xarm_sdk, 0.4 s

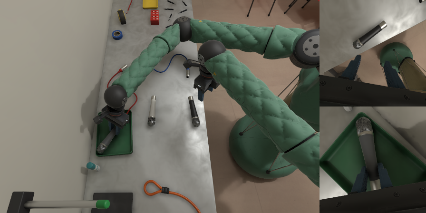R 816 -653 27, 38 8 -92, 23 -97 1, 25. L 461 -445 167, 3 14 -99, -100 -2 -3, 54. Camera 853 -292 855, -29 -32 -90, -70 71 -3
right.set_servo_cartesian([816.2, -652.7, 27.1, 179.5, -23.2, 13.6])
right.set_gripper_position(190)
left.set_servo_cartesian([461.0, -444.9, 166.7, -178.1, 8.0, -88.3])
left.set_gripper_position(419)

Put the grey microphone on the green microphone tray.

right.set_servo_cartesian([816.3, -652.6, 26.9, 179.5, -23.1, 13.6])
right.set_gripper_position(329)
left.set_servo_cartesian([461.1, -445.1, 166.6, -178.1, 8.0, -88.3])
